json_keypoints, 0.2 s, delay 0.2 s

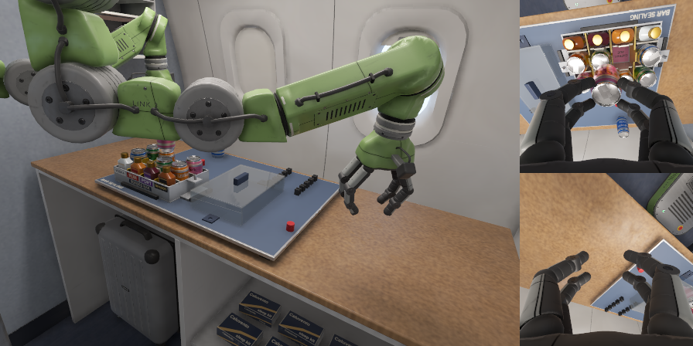R 408 -541 171, 14 10 -98, -58 81 0, 50, tips 18 -33 147, 18 33 146, -18 33 146, -18 -33 147. L 448 75 221, 8 -1 -100, 13 99 0, 31, tips 19 23 146, 18 -24 146, -18 -25 146, -18 25 146. Base. Camera -151 -629 435, 79 48 -38, 54 -84 5
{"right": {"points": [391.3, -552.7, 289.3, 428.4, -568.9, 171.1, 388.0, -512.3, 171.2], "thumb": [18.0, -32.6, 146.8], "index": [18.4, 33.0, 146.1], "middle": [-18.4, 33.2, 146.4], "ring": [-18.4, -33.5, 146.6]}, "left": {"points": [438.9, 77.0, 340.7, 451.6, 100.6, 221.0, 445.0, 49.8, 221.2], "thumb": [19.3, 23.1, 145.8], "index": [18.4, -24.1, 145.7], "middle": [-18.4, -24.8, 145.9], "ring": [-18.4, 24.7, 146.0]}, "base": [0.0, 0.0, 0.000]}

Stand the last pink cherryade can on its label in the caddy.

{"right": {"points": [389.8, -552.2, 290.6, 427.1, -568.7, 172.4, 386.5, -511.7, 172.4], "index": [18.4, 33.5, 146.1], "middle": [-18.4, 33.6, 146.7], "ring": [-18.4, -33.6, 146.7]}, "left": {"points": [416.1, 121.5, 317.9, 425.6, 139.5, 198.3, 425.7, 103.1, 198.3], "thumb": [18.7, 7.8, 140.1], "index": [18.4, -1.3, 137.0], "middle": [-18.4, -1.2, 137.1], "ring": [-18.4, 0.9, 137.1]}, "base": [0.2, 0.0, 0.000]}
